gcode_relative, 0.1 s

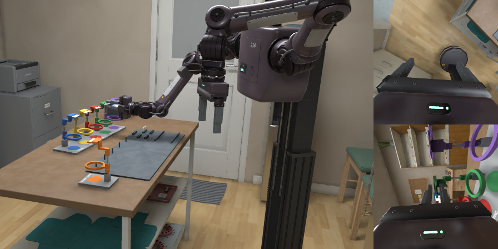R 589 -626 164, 80 -60 2, 2 -2 -100, 18. L 423 374 352, 0 0 -100, 0 -100 0, 110. Base. Camera 818 1394 661, -29 -91 -28, -96 29 5

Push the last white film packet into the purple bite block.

T1 G91 G1 X-5.6 Y3.9 Z0.4
